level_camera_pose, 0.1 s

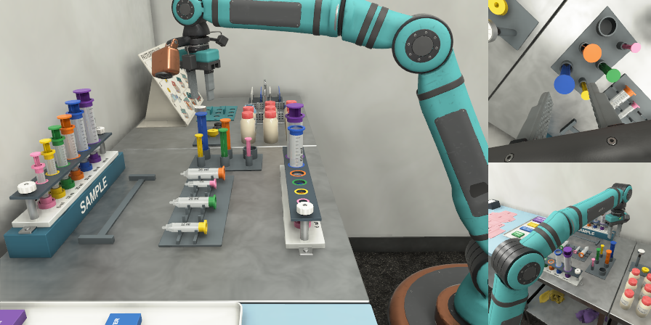R -123 239 1139, 3 100 4, 80 0 -60, 47. Camera 430, -1 36 93, 100 4 0
R469560535503600504580500440047

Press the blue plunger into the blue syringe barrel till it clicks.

R467561536500600500576500435047
